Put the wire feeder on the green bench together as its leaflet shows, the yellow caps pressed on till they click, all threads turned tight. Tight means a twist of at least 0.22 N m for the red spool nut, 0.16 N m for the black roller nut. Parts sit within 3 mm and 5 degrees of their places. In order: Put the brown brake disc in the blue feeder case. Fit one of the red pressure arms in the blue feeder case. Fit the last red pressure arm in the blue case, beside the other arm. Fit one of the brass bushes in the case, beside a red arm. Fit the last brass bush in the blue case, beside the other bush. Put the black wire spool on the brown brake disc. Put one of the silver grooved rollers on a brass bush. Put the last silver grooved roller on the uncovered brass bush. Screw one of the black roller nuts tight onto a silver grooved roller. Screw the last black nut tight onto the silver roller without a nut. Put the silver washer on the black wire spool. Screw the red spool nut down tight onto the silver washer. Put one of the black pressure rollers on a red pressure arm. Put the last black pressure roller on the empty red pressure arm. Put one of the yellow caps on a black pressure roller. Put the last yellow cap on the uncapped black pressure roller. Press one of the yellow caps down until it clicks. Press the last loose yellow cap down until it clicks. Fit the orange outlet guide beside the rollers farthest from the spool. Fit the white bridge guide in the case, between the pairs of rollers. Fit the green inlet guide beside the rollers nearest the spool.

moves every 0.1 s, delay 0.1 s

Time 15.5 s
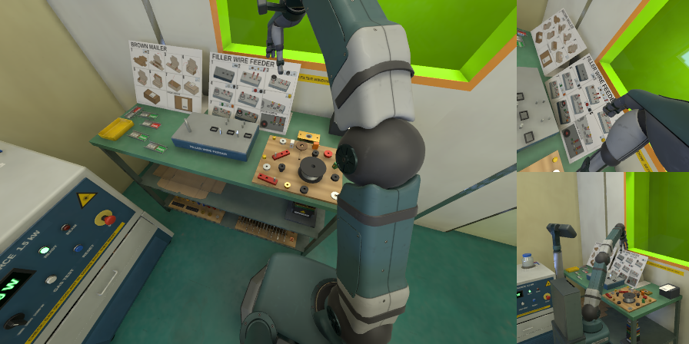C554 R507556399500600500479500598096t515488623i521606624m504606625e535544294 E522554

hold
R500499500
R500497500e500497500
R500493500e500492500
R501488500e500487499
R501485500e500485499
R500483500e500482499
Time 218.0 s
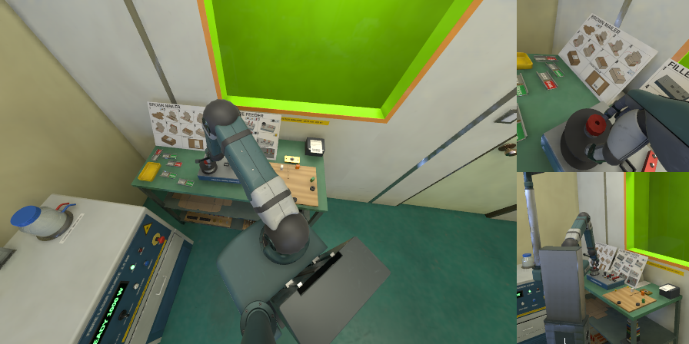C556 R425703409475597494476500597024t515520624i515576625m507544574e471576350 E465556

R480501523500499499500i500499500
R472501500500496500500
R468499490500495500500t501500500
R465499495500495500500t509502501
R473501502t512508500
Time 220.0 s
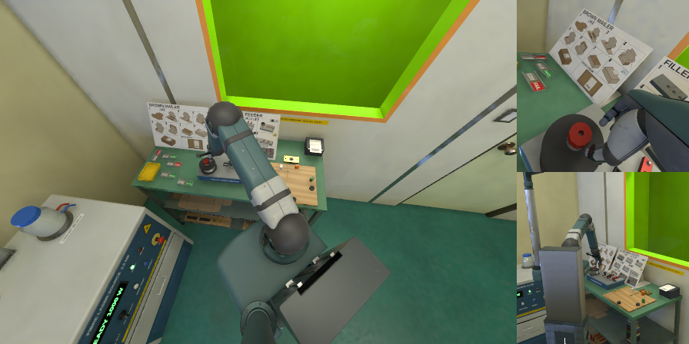C556 R422703417476597494475500597023t514520624i515573625m507544574e471579351 E465556

R465499488505486496500t510500501i500501500
R479501475505487495500t520501503
R499501464505489496500t527508503
R521501480504493496500t512507500
R530498506504497496500t501502500
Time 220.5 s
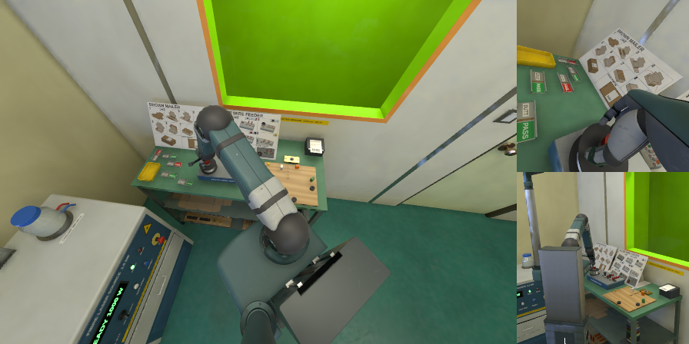C556 R414703405487599499452495588024t518520624i515574625m507544574e467576347 E465556

R532500518504499495500t497500500
R532502518504499495500t496499500
R515500526504497495500i498491499
R490499532504493495500i500493500
R474500515504489494500i500498500
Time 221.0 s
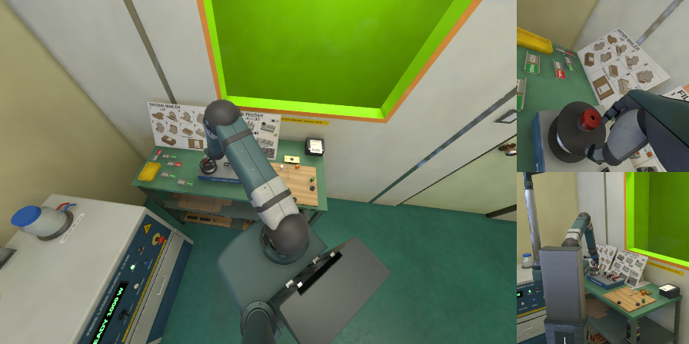C556 R423702416495600506447492584024t516520624i515574625m507544574e469579351 E465556

R472501488504487494500i500501500
R472499475505485495500i500501500
R472499473505486496500t509501501
R490499469505488496500t516506501
R515500470505492496500t513511500
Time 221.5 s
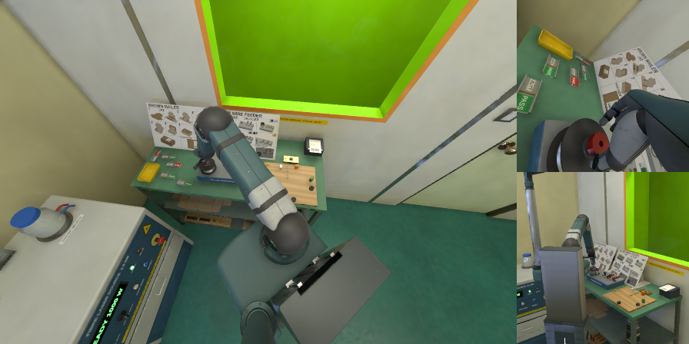C556 R410702410502599514428492569029t512514624i515574625m507544574e463578346 E465556

R529500491505495495500t503504500
R526499516504497495500t498500500
R522501527504499495500
R524502531505499495500
R510503539505497495500
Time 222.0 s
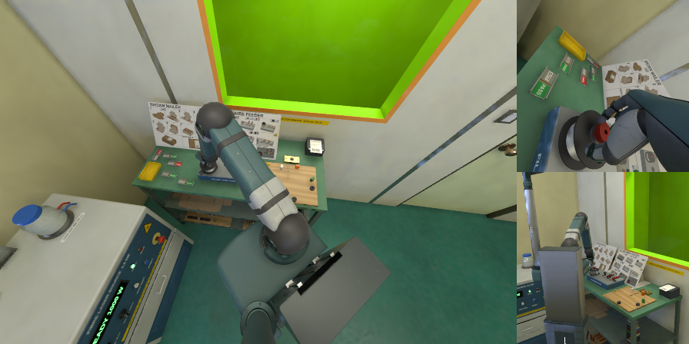C555 R421702410509597523421493561024t516520624i521575626m507544574e470576350 E465556

R490504537504493495500i495494499
R478500508504489495500
R477499476505487494500i500499500
R479499464505486495500
R482500470505486496500i501500500
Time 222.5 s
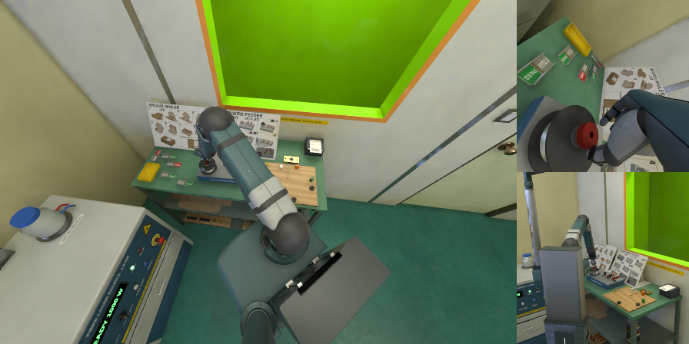C556 R415703414514593533412497547030t506513624i515574625m507544574e464579347 E465556

R498499488505491496500t510510500
R516500506505496496500t505511499
R521500511503500497500t502505500
R513500507
Rt498501500
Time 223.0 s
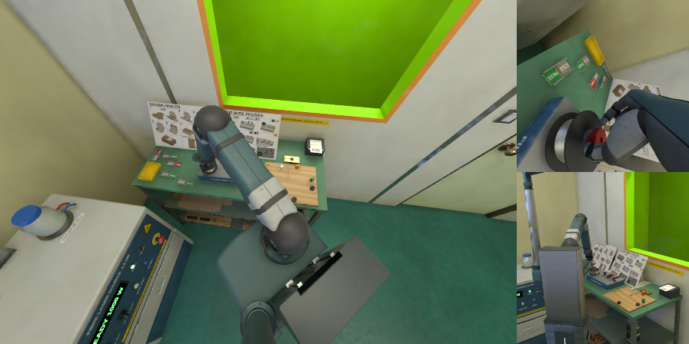C556 R417702411516590541407500537022t518522624i515574625m507544574e464578346 E465556

Rt498498500
Rt498498500
hold
Rt499499500
R500500500
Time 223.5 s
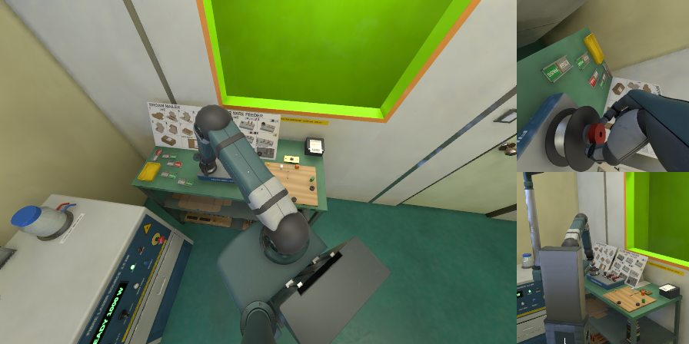C556 R417703411516590541407500537023t516520624i515574625m507544574e465578346 E465556

hold
hold
Rt500505500i500496500
hold
R500500500i500496500
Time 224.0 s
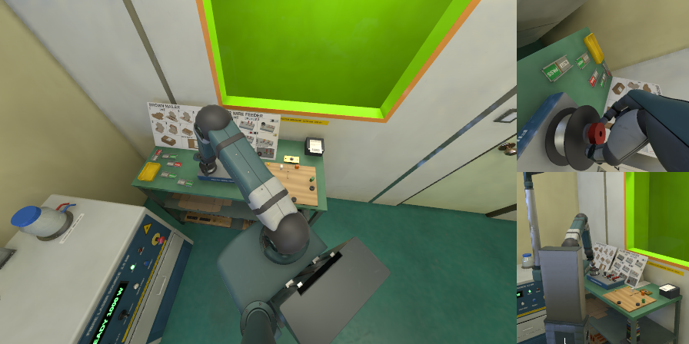C556 R418703411516590541407500537023t515521624i515573625m507544574e465578347 E465556

R501500500499502501500t500504500i500496500
R501499502492509504500t500501500i500499500
R501499504485518507500t501512497i502488497m500500498
R501499505483523510500t502523492i503476492m500500497
R501499504484524511500t503532488i504469488m500500497
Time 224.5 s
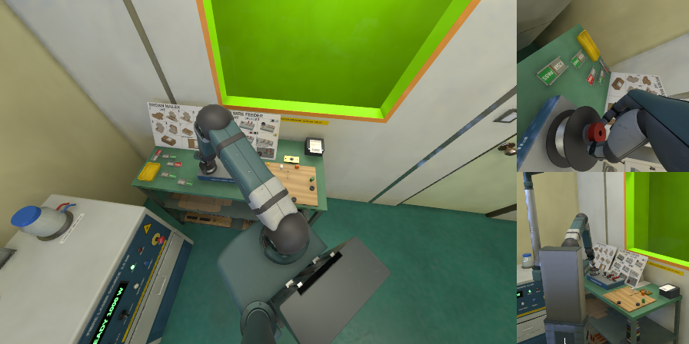C556 R418703411516594529413500548017t515525624i516570625m507544574e466578347 E465556

R502498503486524512500t505531488m500500497
R503498504488524512500t508532488i504470488m500500497
R504499504489524513500m500500497
R505499503490523513500t513532488m500500497
R504499502494515508500
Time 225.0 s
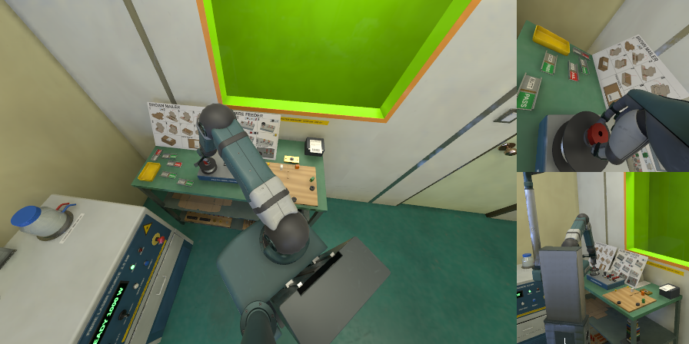C556 R418703411501600501440499580013t507527623i520566625m507544569e467578349 E465556

Rt517532488i499471488m500500497
hold
Rt519532488m500500497
Rt515525492i501477492
Rt506509499i501492498m500500501
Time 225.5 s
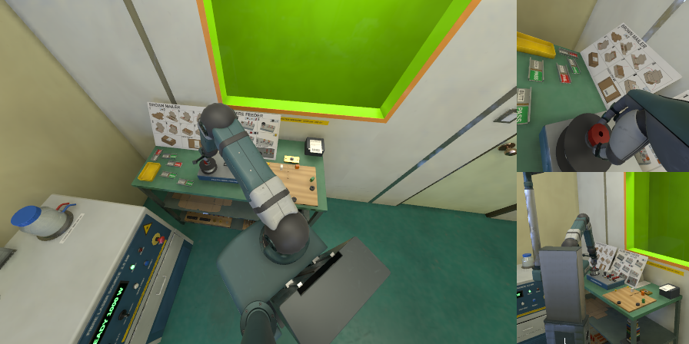C556 R418703411493600497451500587013t505527623i517567625m507544565e468578349 E465556

Rt500499500i501501500
Rt500497500i501503500
Rt500495499i501504500
Rt505488500i499510500m500500504
R501500500t507491501i498512500m500500506
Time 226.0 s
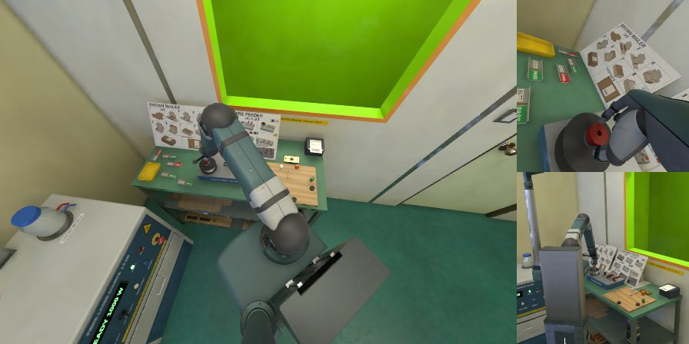C556 R418702412493600496451500587020t505523623i519572625m507544566e468578349 E465556

Rt507495501i496507500m500500506
R500497500t505500501i497499500m499500504
R501484500m499500503
R506473497
R525477488502499498500t501500500m500500501
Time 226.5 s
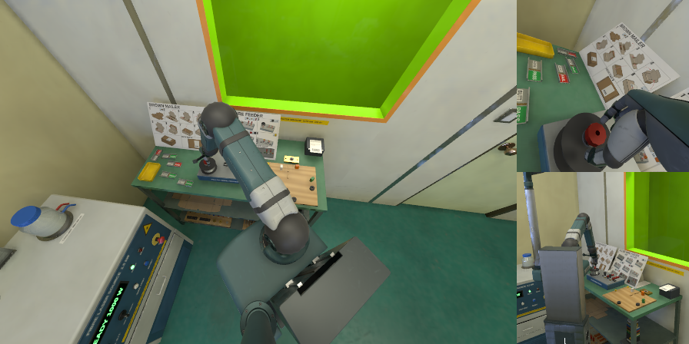C556 R419698412493600497451500587029t514516624i515578625m506544574e470573347 E465556

R545491479504497496500t501500500
R556502474505497495500
R560508473505497495500
R560510472505498494500
R560511472505499494500
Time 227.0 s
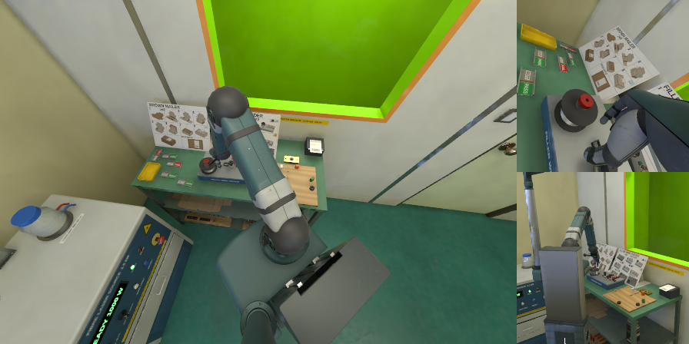C556 R443696400500600504448496585029t515516624i515577625m506544574e479563346 E465556

R561510473504500494500
R561510473504501493500
R562510473504501493500
R562511473504502493500
R562511473504504493500
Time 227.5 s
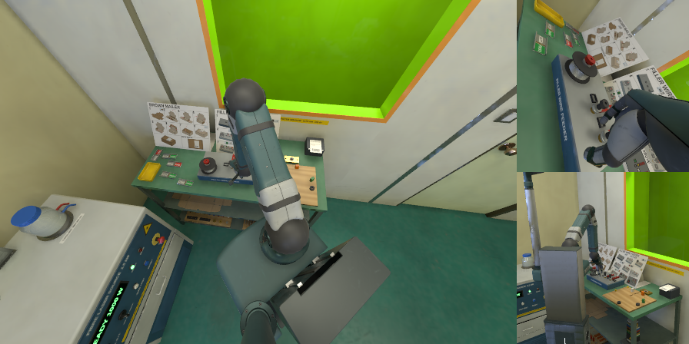C556 R474701386511599513448495585029t515516624i515577625m506544574e490563350 E465556

R562510474504505493500
R562511475503506492500
R562511478503507492500
R562513484502509491500
R564514488502510491500
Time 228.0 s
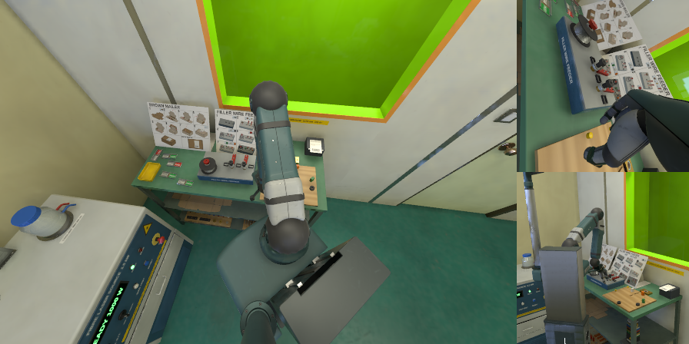C556 R501706374523596517455495589029t515516624i515577625m506544574e503569357 E465556

R567511491502512491500
R568508489501513491500
R564511480500514492500
R555518471500513492500
R532527469500508495500
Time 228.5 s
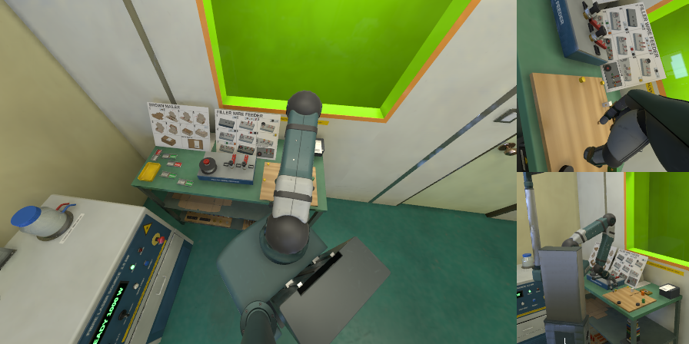C556 R533711367540591512474499596029t515516624i515577625m506544574e530578361 E465556

R510531473
R499522483500501499500
R499509493
hold
hold
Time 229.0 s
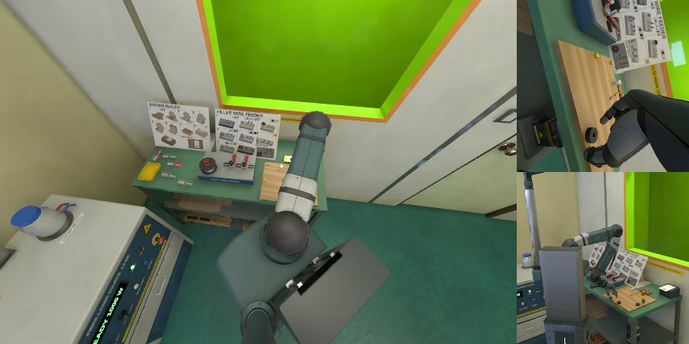C556 R541722356545589509481500598029t515516624i515577625m506544574e541596364 E465556

hold
hold
R500500499
R499500499
R499501499
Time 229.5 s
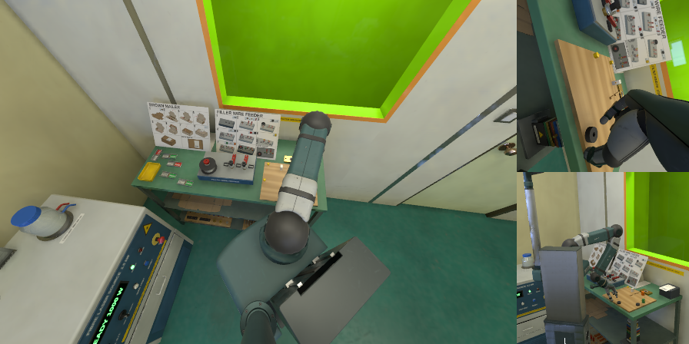C556 R541722356545589509481500598029t515516624i515577625m506544574e541596364 E465556

hold
R500500500
hold
R505502506500501500500t500503500i500497500
R515507517500503500500t501512498i501488498m500500498
